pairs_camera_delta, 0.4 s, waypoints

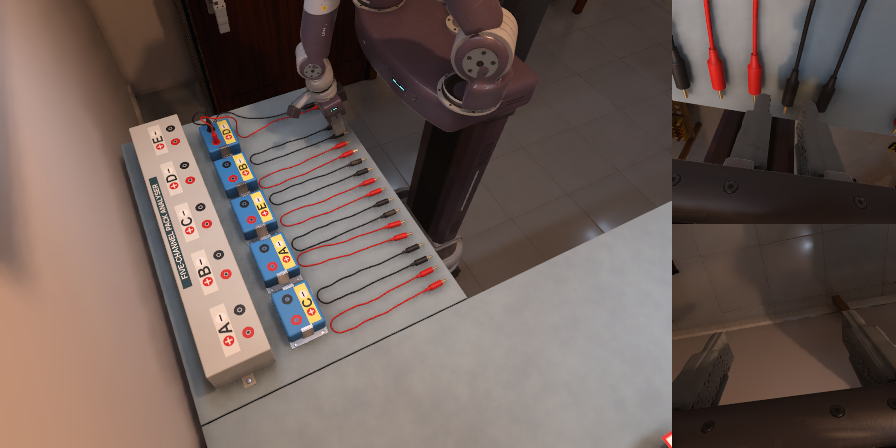R -336 -589 1266, 0 54 84, 44 76 -49, 94. L 1 -255 1141, 24 44 87, -42 -76 50, 25. Base. Camera 870, 0 -54 -84

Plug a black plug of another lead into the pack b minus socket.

R: position x=+0 y=+0 z=+0 rotation rx=+0.0 ry=-0.1 rz=+0.0 | L: position x=-2 y=+15 z=+29 rotation rx=+8.5 ry=+14.6 rz=-10.4 grip=-3 | base forward=+0 left=+0 turn_left=+0.0
